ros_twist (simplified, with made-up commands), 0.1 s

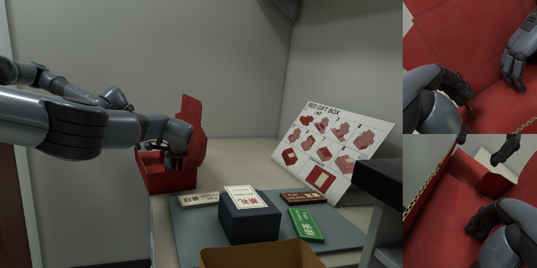R 599 104 878, 0 1 -100, 16 99 1, 64, tips 16 6 123, 27 86 125, 6 86 124, -16 87 121. L 539 259 951, 10 -22 -97, -99 5 -12, 57, tips 18 -13 124, 27 -86 125, 6 -87 125, -16 -87 121. Base. Camera 435 -699 1275, 30 91 -27, 95 -30 5

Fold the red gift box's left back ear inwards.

right_twist: {linear: {x: 0.000, y: 0.000, z: 0.000}, angular: {x: 0.00, y: 0.00, z: 0.00}}
right_gripper: {position: 0.062}
right_thumb: {thumb_x: 0.000, thumb_y: 0.000, thumb_z: 0.000}
right_index: {index_x: 0.000, index_y: 0.000, index_z: 0.000}
right_middle: {middle_x: 0.000, middle_y: 0.000, middle_z: 0.000}
right_ring: {ring_x: 0.000, ring_y: 0.000, ring_z: 0.000}
left_twist: {linear: {x: -0.107, y: 0.082, z: 0.020}, angular: {x: 0.08, y: -0.05, z: 0.01}}
left_gripper: {position: 0.064}
left_thumb: {thumb_x: 0.000, thumb_y: 0.000, thumb_z: 0.000}
left_index: {index_x: 0.000, index_y: 0.000, index_z: 0.000}
left_middle: {middle_x: 0.000, middle_y: 0.000, middle_z: 0.000}
left_ring: {ring_x: 0.000, ring_y: 0.000, ring_z: 0.000}
cmd_vel: {linear: {x: 0.000, y: 0.000}, angular: {z: 0.01}}
